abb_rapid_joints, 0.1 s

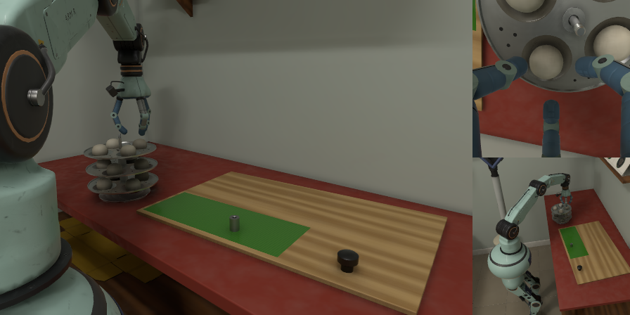R joints -46 56 48 -4 73 -34, 467 487 185, 0 0 -100, 16 99 0, 51, tips 0 -34 146, 29 17 146, -29 17 146. Torso joints 312. Base. Camera -78 -383 362, 72 64 -26, 66 -75 -1
MoveAbsJ [-46.1,55.7,47.6,-3.7,73.3,-33.9], vmax, fine, tool0;
g_MoveTo 51.0;
Set_thumb [0.0,-33.5,146.3];
Set_index [28.9,17.1,146.4];
Set_middle [-28.9,16.7,146.2];
Set_torso [311.7];
Set_base [0.0,0.0,0.0];

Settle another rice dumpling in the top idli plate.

MoveAbsJ [-47.3,55.9,45.0,-3.8,75.7,-25.0], vmax, fine, tool0;
g_MoveTo 50.9;
Set_thumb [0.0,-33.6,146.3];
Set_index [29.0,17.2,146.4];
Set_middle [-29.1,16.7,146.1];
Set_base [0.0,0.1,0.0];
